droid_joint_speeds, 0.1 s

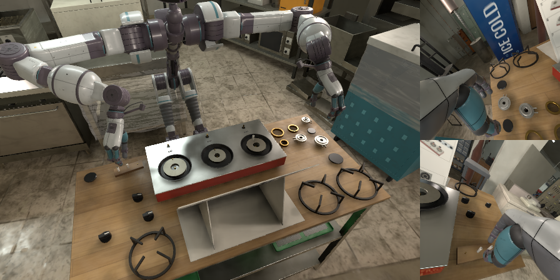R joints 142 78 -124 138 -138 81 -83, 585 -373 70, 7 -4 -100, 86 -50 8, 10, tips 22 37 153, 23 79 155, 9 54 93. L joints 120 83 -86 113 65 -69 49, 689 496 159, 0 0 -100, -97 -25 0, 73, tips 22 -11 153, 34 -104 154, 9 -105 154. Torso joints 403. Base. Camera 1336 -237 817, -68 22 -70, 33 94 -2

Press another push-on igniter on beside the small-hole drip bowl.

[0.00, -0.01, 0.00, -0.01, 0.00, 0.00, 0.00, 0.92, 0.000, 0.000, 0.000, 0.000, 0.000, 0.000, 0.000, 0.000, 0.000, 0.00, -0.01, 0.00, -0.01, 0.00, 0.00, 0.00, 0.38, 0.000, 0.000, 0.000, 0.000, 0.000, 0.000, 0.000, 0.000, 0.000, 0.000, 0.000, 0.000, 0.00]
